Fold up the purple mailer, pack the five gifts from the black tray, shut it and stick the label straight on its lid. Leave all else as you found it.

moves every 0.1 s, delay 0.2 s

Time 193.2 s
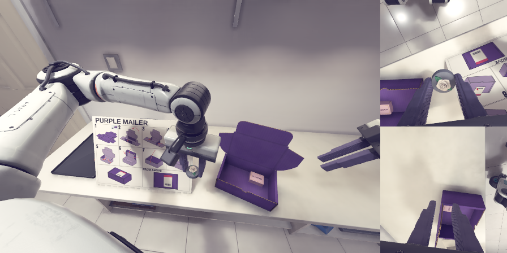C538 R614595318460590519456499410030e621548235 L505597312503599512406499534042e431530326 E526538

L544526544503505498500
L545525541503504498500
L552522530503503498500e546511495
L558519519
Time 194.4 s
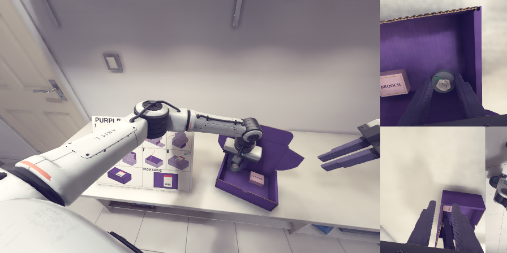C538 R614595318460590519456499410030e621548234 L552634340507598516410500543042e475551321 E526538

hold
hold
hold
hold
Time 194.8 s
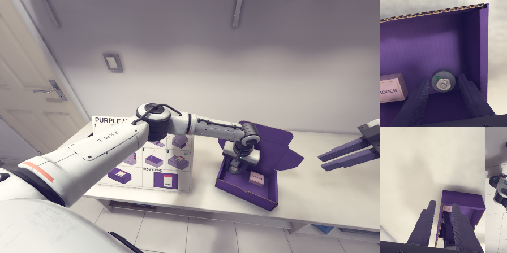C538 R614595318460590519456499410030e621548235 L552638340507598516410500543050e475552320 E526538

hold
L500483500
L499465500
L496452500
L489449498500500500507e484471508
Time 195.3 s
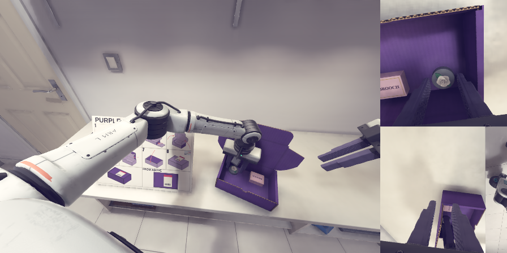C538 R614595318460590519456499410030e621548234 L552632340507598516410500543050e475551321 E526538

L469461495e466476513
Re500499501 L448477489e448484514
L443482480498501501500e446486510
L448479470497503502500
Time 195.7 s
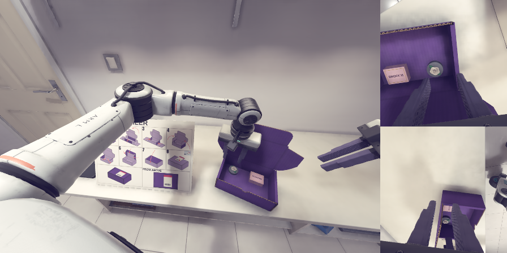C538 R614595318460590519456499410030e621549235 L542614338508598517410500543050e465540325 E526538

L453477462496505502500
L456475458496506503500
L457476456496506503500
L457477459496506503500e468485495
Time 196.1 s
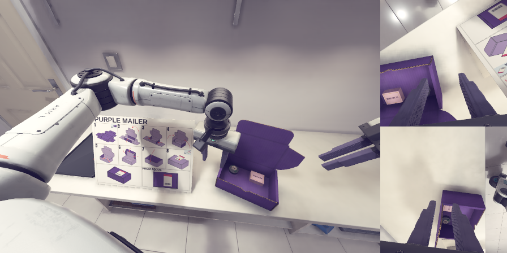C538 R614594318460590519456499410030e621548235 L520603324508599513412501548057e443533327 E526538

L451483473496507503500
L444490489496508503500
L439497502496510503500
L436500511497510503500
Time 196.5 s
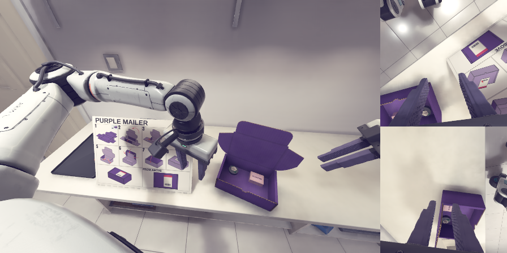C538 R614595318460590519456499410030e621548235 L499595310506599508418500557057e426529325 E526538

L435501514497510503500
L435501514497511504500
L435502514497511504500
L435502514498511503500
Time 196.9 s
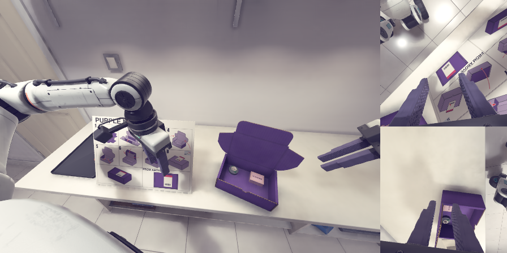C538 R614595318460590519456499410030e621548235 L471594314504600504428500569057e397534311 E526538

L435505512499511501500
L435508510500510500500
L435510508501510500500e474512440
L435512506501511499500e481513442
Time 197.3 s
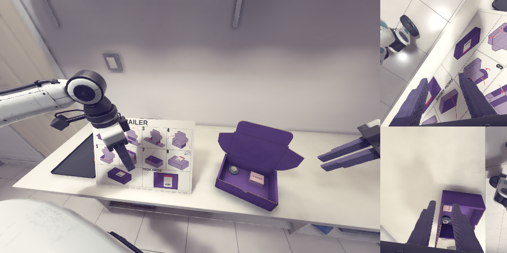C538 R614595318460590519456499410030e621548235 L443596320503600501440501580057e377539288 E526538

L435513506501511499500e487513447
L435513506502511499500
L435513506502511499500
L437512510502511498500
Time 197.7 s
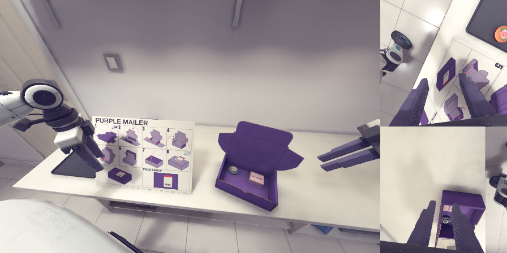C538 R614595318460590519456499410030e621549235 L415601322506600502454501589057e368545263 E526538

L453515527501509498500e500500504
L470519547501508498500e502499531
L480522558502508497500
L484524558502507497500
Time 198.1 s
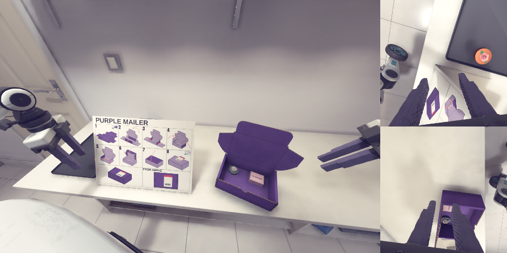C538 R614595318460590519456499410030e621548235 L392607331511599503469501595057e367546254 E526538

L487531548502505498500
L490537535502504499500
L494525519
L497509506
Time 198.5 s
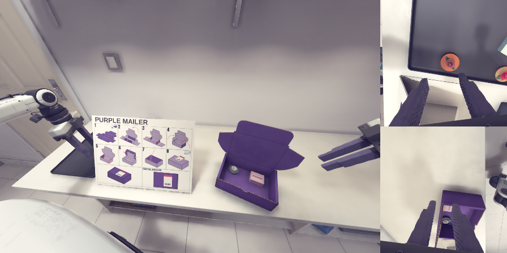C538 R614594318460590519456499410030e621548235 L385618353517598502478501598057e371543275 E526538

hold
hold
L500501501
hold
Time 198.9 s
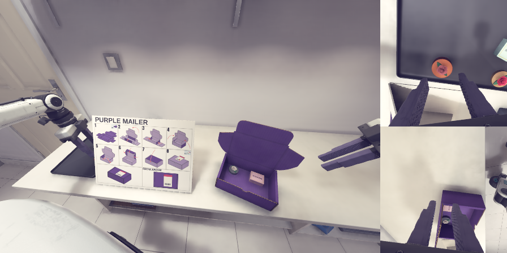C538 R614594318460590519456499410030e621548235 L384622356517598503479500598057e373542280 E526538

L500510500
L499527498
L499535498
L500531499
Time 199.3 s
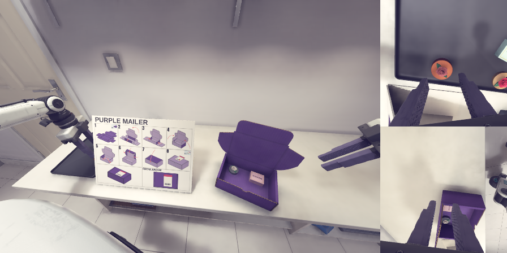C538 R614594318460590519456499410030e621548235 L384626356517599504479500598057e373542280 E526538

L500519500
L499507500
L500502500
hold
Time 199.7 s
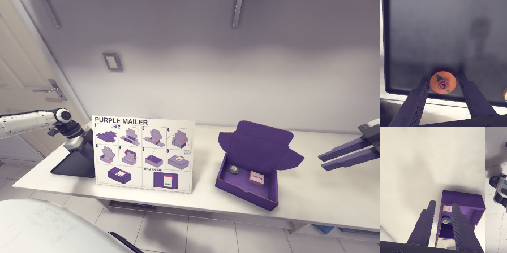C538 R614594318460590519456499410030e621548235 L384637355517599503479500598057e374542284 E526538

L500500501500500500478
L500499500
hold
hold
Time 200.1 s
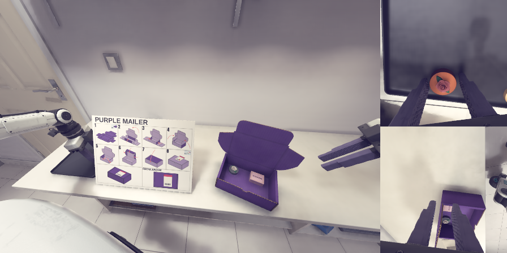C538 R614594318460590519456499410030e621548235 L384638356517599503479500598057e374542284 E526538

hold
hold
L500488500
L501468501
L500465500
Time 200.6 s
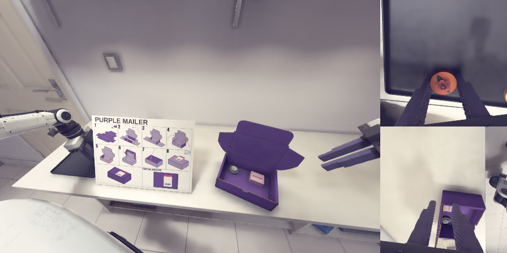C538 R614594318460590519456499410030e621548235 L384637355517599503479500598046e374542284 E526538

L499482499
hold
hold
L500500500
